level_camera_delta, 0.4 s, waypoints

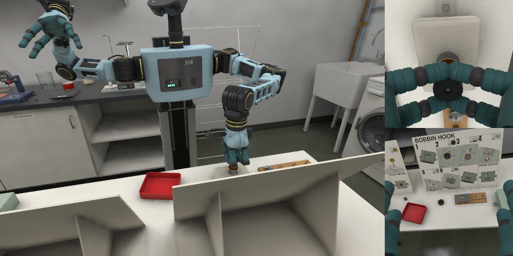R -399 41 625, 23 51 -83, -97 14 -18, 112, tips 19 -66 131, 19 66 131, -19 66 131, -19 -66 131. L 117 410 535, 0 100 1, -14 -1 99, 0, tips 19 6 108, 19 -6 108, -19 -6 109, -19 5 108. Base. Camera 485, -2 46 89, 100 4 0

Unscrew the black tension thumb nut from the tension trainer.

R500500500500500500500 L500500501500390500501t500496497i500506496m500507495r500494496 B500500500
